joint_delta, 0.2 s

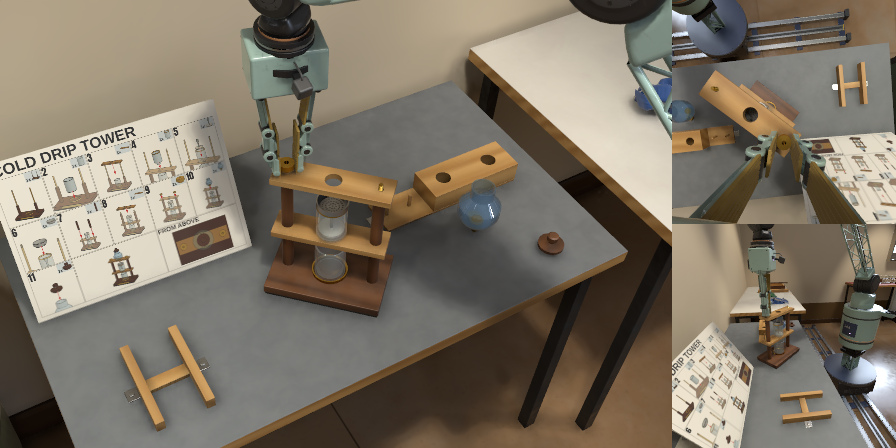R joints -3 39 79 0 63 -135, 908 45 297, 0 0 -100, 67 74 0, 26. Torso joints 27. Base. Camera 300 893 1275, 35 -58 -74, -84 -54 3

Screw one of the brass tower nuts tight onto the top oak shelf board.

R500500500500500510495
